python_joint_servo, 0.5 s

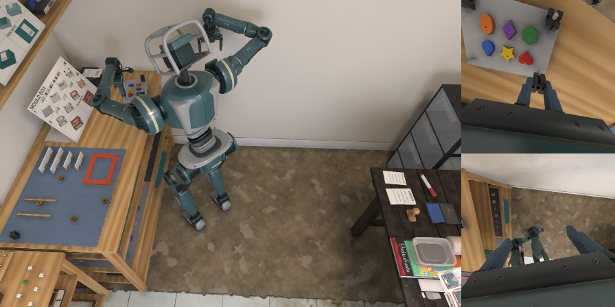R joints 147 80 -125 121 -71 103 -117, 331 -357 287, 1 1 -100, -39 -92 -1, 110. L joints 72 19 -70 63 -112 94 -79, 578 135 84, 0 1 -100, -87 50 0, 23. Torso joints 390. Base. Camera -931 537 1402, 45 -37 -81, -64 -77 0
right.servo_j([2.568, 1.402, -2.178, 2.117, -1.245, 1.804, -2.035])
right.gripper.move(0.110)
left.servo_j([1.257, 0.333, -1.229, 1.099, -1.948, 1.642, -1.388])
left.gripper.move(0.023)
torso.move(0.390)
base.move(0.000, 0.000, 0.000)

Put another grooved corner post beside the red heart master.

left.servo_j([1.241, 0.329, -1.238, 1.087, -1.957, 1.617, -1.392])
left.gripper.move(0.000)
